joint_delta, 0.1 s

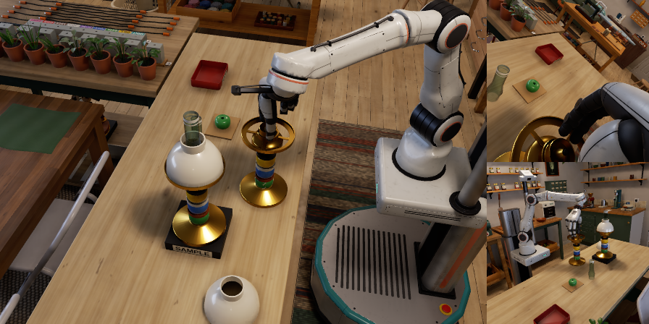R joints -36 15 83 -76 122 72, 541 195 268, -1 0 -100, 21 -98 0, 53, tips 21 30 177, 34 104 178, 9 105 178, -14 57 93, -30 56 84. Torso joints 439. Base. Camera 459 1119 1052, 11 -70 -71, -98 -18 2

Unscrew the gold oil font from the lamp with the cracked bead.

R500500503504494506493t500504500i500495500m500496500r500500501l500501500
